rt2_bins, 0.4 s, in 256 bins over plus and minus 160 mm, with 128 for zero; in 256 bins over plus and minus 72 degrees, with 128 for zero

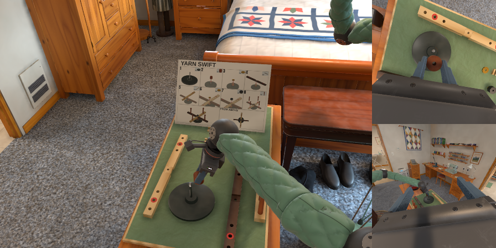R 594 -43 668, 37 93 -7, 90 -33 28, 110. L 734 510 153, 36 15 -92, 37 -93 0, 34. Camera 365 1142 964, 42 -66 -62, -86 -50 -6

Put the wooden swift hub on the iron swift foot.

0 128 128 128 128 128 128 0 129 131 127 128 128 128 209
